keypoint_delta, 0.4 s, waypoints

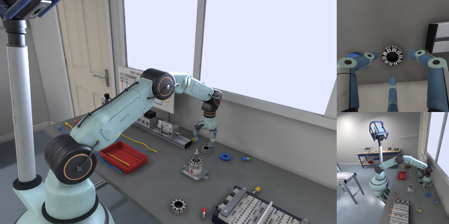R 210 603 1001, 0 100 -1, -21 1 98, 68, tips 0 -42 147, 36 21 146, -36 21 146. Base. Camera 655, 1 40 92, 100 -2 0

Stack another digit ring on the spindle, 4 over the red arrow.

R501521500498500505502500493t500505500i496498500m504498500 B500500500
